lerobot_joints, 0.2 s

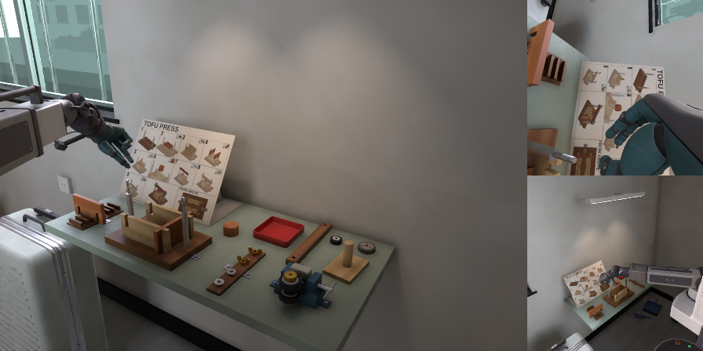R joints -37 90 95 -24 -49 -19, 655 356 218, 42 -41 -81, 62 78 -7, 22, tips 15 29 122, 24 66 123, 6 66 123, -8 32 78, -19 32 71. Torso joints 701. Base. Camera 55 -609 597, 74 57 -36, 61 -79 2
{"j1.pos": -36.5, "j2.pos": 89.5, "j3.pos": 95.1, "j4.pos": -24.2, "j5.pos": -48.5, "j6.pos": -18.7, "grip.pos": 23, "thumb_x.pos": 15.2, "thumb_y.pos": 28.9, "thumb_z.pos": 122.0, "index_x.pos": 23.6, "index_y.pos": 65.7, "index_z.pos": 123.1, "middle_x.pos": 6.3, "middle_y.pos": 65.8, "middle_z.pos": 123.1, "ring_x.pos": -8.4, "ring_y.pos": 31.6, "ring_z.pos": 77.5, "little_x.pos": -18.7, "little_y.pos": 31.9, "little_z.pos": 70.8, "t1.pos": 701.4, "forward.pos": 0.0, "left.pos": 0.0, "turn_left.pos": 0.0}

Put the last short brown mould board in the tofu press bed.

{"j1.pos": -44.9, "j2.pos": 87.2, "j3.pos": 145.7, "j4.pos": -42.3, "j5.pos": -58.8, "j6.pos": 8.3, "grip.pos": 24, "thumb_x.pos": 15.3, "thumb_y.pos": 28.9, "thumb_z.pos": 121.9, "index_x.pos": 23.6, "index_y.pos": 65.8, "index_z.pos": 123.1, "middle_x.pos": 6.3, "middle_y.pos": 65.8, "middle_z.pos": 123.1, "ring_x.pos": -8.5, "ring_y.pos": 31.5, "ring_z.pos": 77.2, "little_x.pos": -18.2, "little_y.pos": 31.8, "little_z.pos": 70.2, "t1.pos": 701.4, "forward.pos": 0.0, "left.pos": 0.0, "turn_left.pos": 0.0}
